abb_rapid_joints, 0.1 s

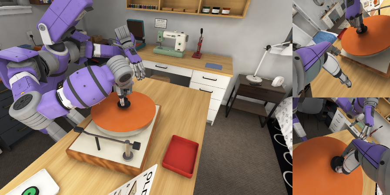R joints 117 42 -64 84 116 -93 -55, 514 -135 1026, 0 0 -100, -21 98 0, 18, tips 15 23 124, 15 68 125, 7 44 64, -10 41 56. L joints 104 37 -42 119 71 -99 33, 485 80 1052, 0 0 -100, -82 57 0, 96, tips 15 12 123, 21 -106 124, 4 -106 125, -13 -107 122. Torso joints 360. Base. Camera 741 -649 1423, -19 80 -56, 97 25 3
T_ROB_R: MoveAbsJ [116.7,42.2,-64.1,84.1,116.0,-92.7,-55.2], vmax, fine, tool0;
T_ROB_R: g_MoveTo 17.9;
T_ROB_R: Set_thumb [14.9,23.1,124.3];
T_ROB_R: Set_index [15.0,67.8,125.2];
T_ROB_R: Set_middle [6.5,44.1,63.6];
T_ROB_R: Set_ring [-9.9,41.4,56.4];
T_ROB_L: MoveAbsJ [103.8,36.8,-42.4,119.3,70.6,-99.2,33.0], vmax, fine, tool0;
T_ROB_L: g_MoveTo 96.0;
T_ROB_L: Set_thumb [15.1,12.0,123.1];
T_ROB_L: Set_index [21.1,-105.7,124.2];
T_ROB_L: Set_middle [4.0,-106.2,125.3];
T_ROB_L: Set_ring [-12.5,-106.9,121.5];
Set_torso [360.2];
Set_base [0.0,0.0,0.0];

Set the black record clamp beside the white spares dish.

T_ROB_R: MoveAbsJ [118.4,43.0,-63.0,83.8,116.7,-94.2,-53.2], vmax, fine, tool0;
T_ROB_R: g_MoveTo 2.9;
T_ROB_R: Set_thumb [15.9,37.0,121.2];
T_ROB_R: Set_index [17.0,53.1,121.3];
T_ROB_R: Set_middle [6.5,45.2,62.8];
T_ROB_R: Set_ring [-9.9,43.4,55.6];
